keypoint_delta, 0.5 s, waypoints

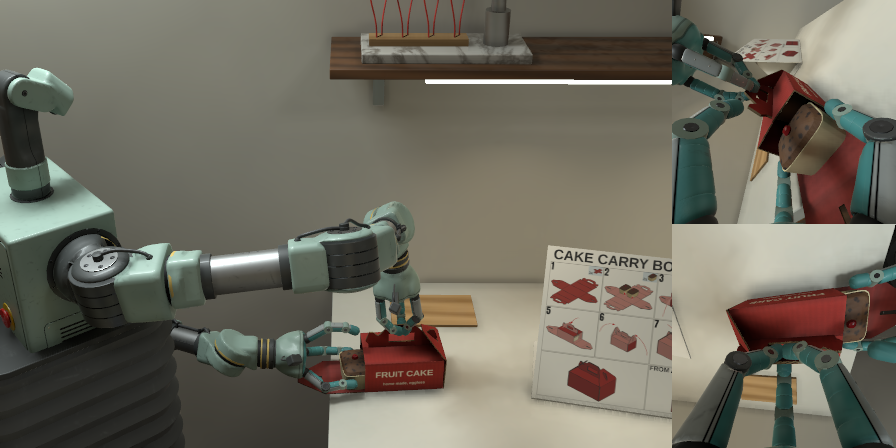R 127 983 1372, 13 99 4, -82 9 57, 0, tips 0 -7 146, 6 1 145, -8 5 147. L 25 1042 1359, 100 7 6, 1 50 -87, 101, tips 0 59 147, 50 -29 147, -51 -29 147. Base. Camera 1102, 0 48 88, 100 0 0

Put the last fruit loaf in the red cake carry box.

R500499500509500493490502507t500516491i481492486m523486483 L502502499499496504499501496t500495500i497502500m503502500 B500500500
